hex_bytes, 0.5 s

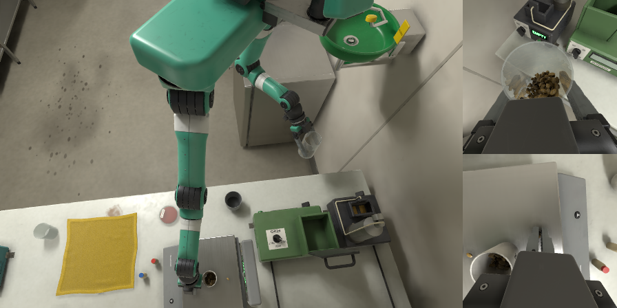R -150 1151 -29, -3 95 -31, -100 0 8, 4. L 342 1038 530, 47 73 -49, -72 0 -69, 71. Base. Camera 1273, 0 90 43, 100 0 0

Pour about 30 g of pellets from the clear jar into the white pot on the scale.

8D66BC5A1849B48799E9F8008008008008008002B8800800800
